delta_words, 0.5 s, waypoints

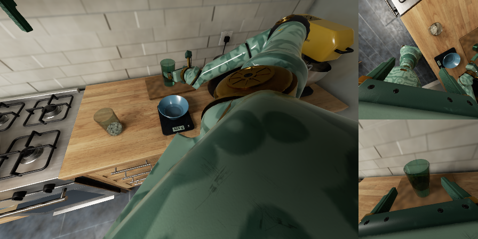R -22 377 606, -45 35 82, 87 0 48, 110. L -277 60 179, 0 100 0, 51 0 86, 110. Camera 1456, 0 81 59, 100 0 0

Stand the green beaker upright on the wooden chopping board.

R down 1 tipnear 1 L right 0
